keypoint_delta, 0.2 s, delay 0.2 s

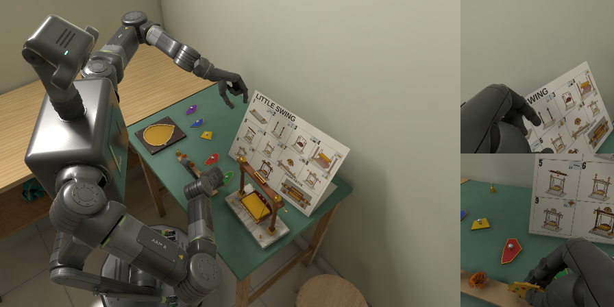R -94 1047 743, -35 82 45, 79 0 62, 0, tips 15 39 124, 25 52 126, 6 53 125, -10 40 59, -21 40 53. L 27 779 864, 34 82 -46, -92 19 -35, 19, tips 16 -23 124, 15 -71 126, 6 -43 74, -10 -40 66, -21 -39 60. Base. Camera 1110, 0 77 63, 100 0 0

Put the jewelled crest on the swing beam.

R499467499501500501501500501t502514495i498492497m500496498r499501498l500501499 L500500500503499501495501498t500499500m500500500r500500500l500500500 B500500500
